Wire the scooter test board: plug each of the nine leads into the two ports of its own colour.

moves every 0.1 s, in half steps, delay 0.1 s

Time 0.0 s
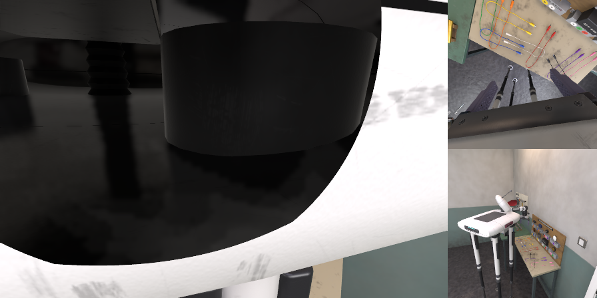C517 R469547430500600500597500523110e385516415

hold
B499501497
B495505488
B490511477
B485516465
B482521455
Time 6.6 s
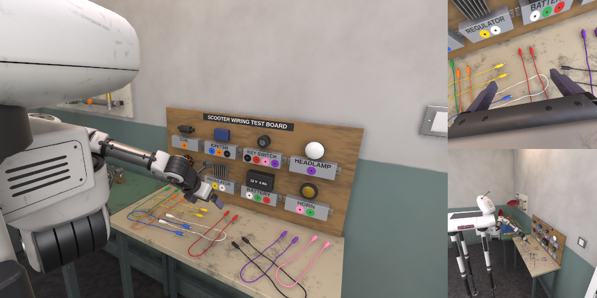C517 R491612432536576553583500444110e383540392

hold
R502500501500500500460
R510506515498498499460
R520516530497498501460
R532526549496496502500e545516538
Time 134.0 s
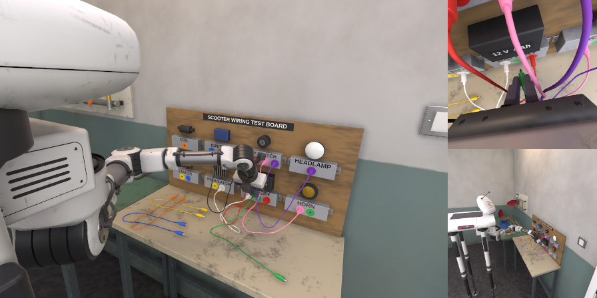C517 R536613447528582550587501451011e428568415

R502510517
R500504507
R501502503
hold
hold
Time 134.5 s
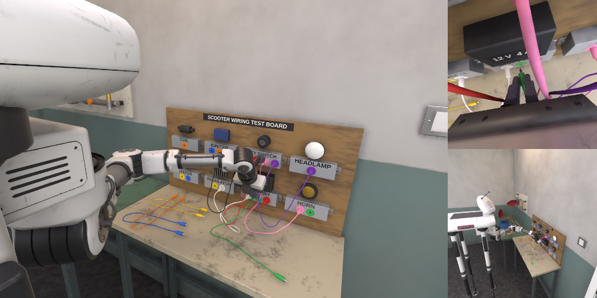C517 R536615450528582551587501451011e428569415

hold
hold
hold
R500498500
hold
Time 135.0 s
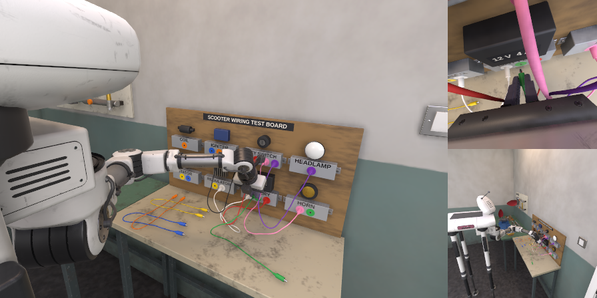C517 R536615449528582551587501451011e428569415

hold
hold
hold
hold
hold
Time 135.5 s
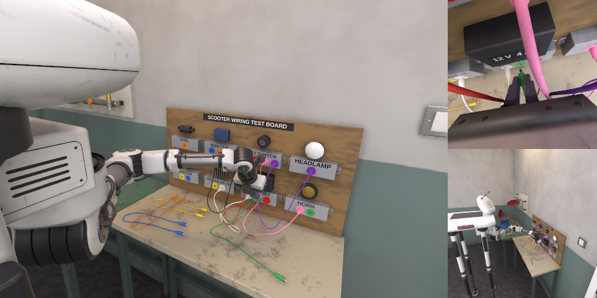C517 R536615449528582551587501451011e428569415

R501510503498500499500
R501522505
R503532506
R505532507501500498500
R506522513
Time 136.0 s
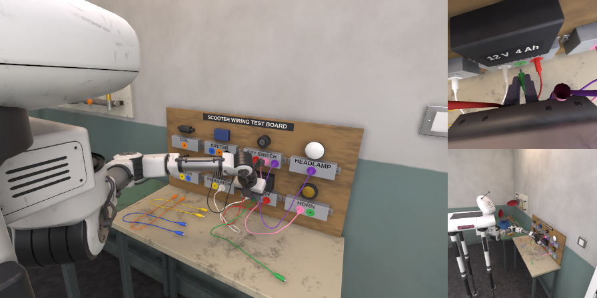C517 R537620450528582550587500451011e429571415

R507512516e511498502
R509504517
R510500515
R508500514
R508500514
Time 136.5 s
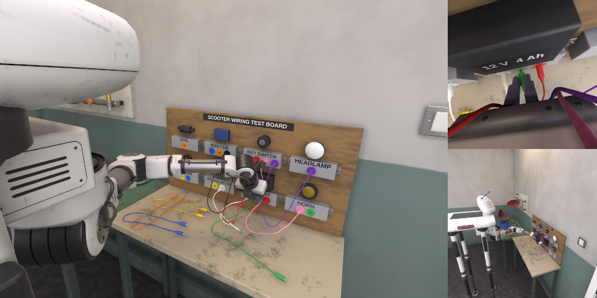C517 R539622454529582550587500451011e431572415

R509498519
R511498520
R509498519
hold
hold
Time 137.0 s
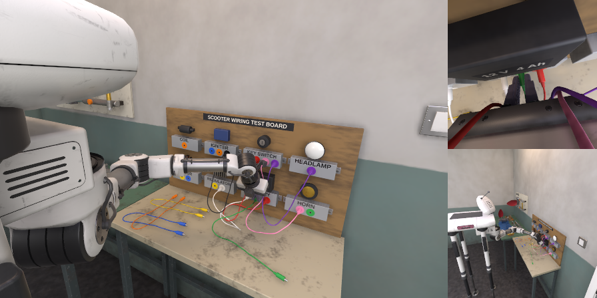C517 R540622456528583549587500451011e433573415

R501498505501500498500
R498500499
R499500497500500500500
R499500497
hold
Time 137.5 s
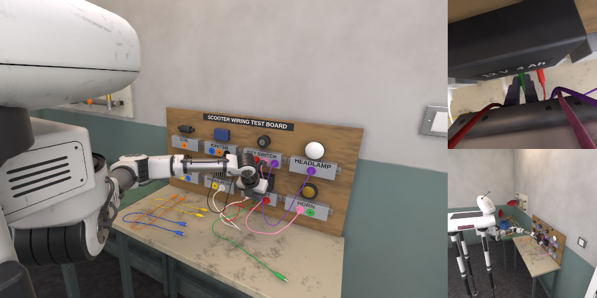C517 R540622456528582549587500451011e432573415

hold
R499500497498500499515
hold
hold
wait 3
R496490495503498499500
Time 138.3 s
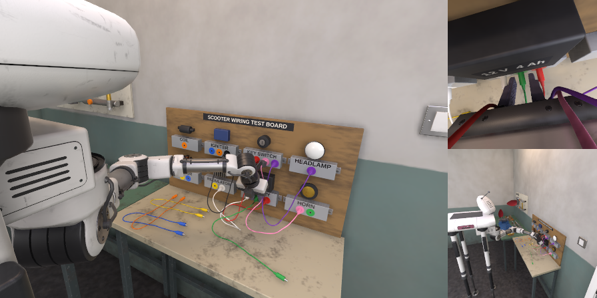C517 R540622455529583549587499451026e432573415

R490474482507498500500
R479456465516500493500e464482498
R468444444527500486500e444484493
R461440428533502483500e435494488
R457444419534506481500e431502483
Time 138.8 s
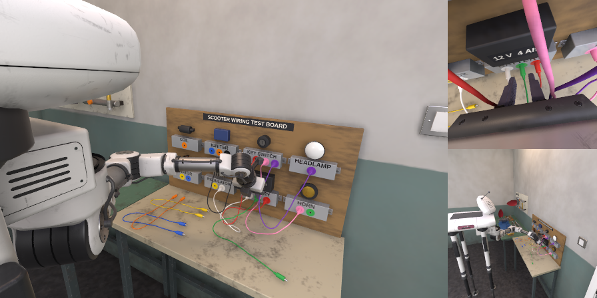C517 R535613448533574558587500451026e424570414

R457454419527514486474e431498480
R462460427513524494500e425490477
R470466432499538502500e428474472
R482474432490548508500e428456472
R495486430487556514500e442452476
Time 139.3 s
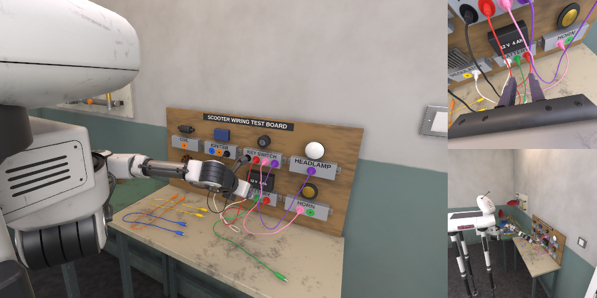C517 R524599425554560559574500433016e401565407

R511498430487560514500
R526510432489562515500
R538520434491564516500e517452507
R544526437494564518500e538458518
R543526439496562519500e556474523
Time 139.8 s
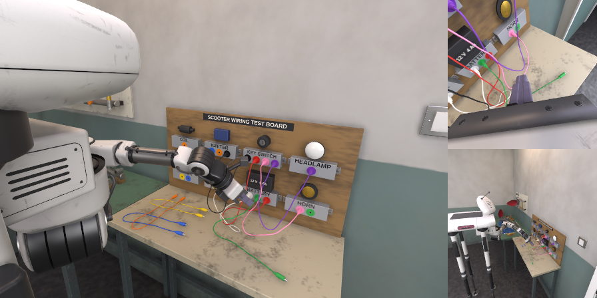C517 R528601409566571522532500405000e399556405

R543528439496562519500e565488527
R542530441500562516500e570502527
R538536443502562513500e571524525
R533542448501562505500e562544520
R529550454500560500500e555556516
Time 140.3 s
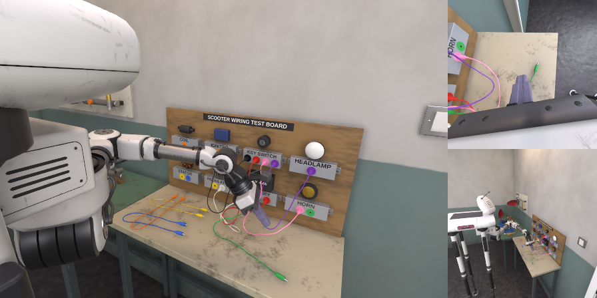C517 R540610391554582482469500405000e419557413

R525556461498554499500e554562511
R520566470500544500500e547558507
R518576478501532498500e543554502
R514572485501520498500e531544499
R510552492501510498500
